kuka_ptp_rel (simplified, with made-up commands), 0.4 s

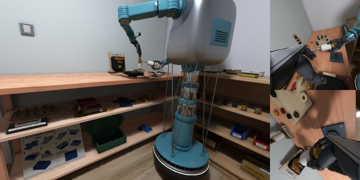R joints 53 23 -100 91 -26 -38 -86, 505 23 951, 78 59 20, 16 12 -98, 42, tips 15 18 124, 24 76 125, 6 74 125. L joints 80 57 -89 93 106 -48 -9, 482 214 1052, -24 -22 -95, -75 66 4, 78, tips 15 -1 125, 21 -93 126, 4 -93 125. Torso joints 425. Base. Camera -663 809 996, 87 -43 -24, -43 -90 5

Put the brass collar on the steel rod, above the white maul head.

R: PTP_REL {A1 0.15, A2 0.13, A3 -0.03, A4 0.28, A5 0.19, A6 -0.11, A7 -0.12}
R: GRIP(27.2)
L: PTP_REL {A1 -0.91, A2 -19.77, A3 2.95, A4 -21.67, A5 8.18, A6 -6.61, A7 -11.69}
L: GRIP(77.7)
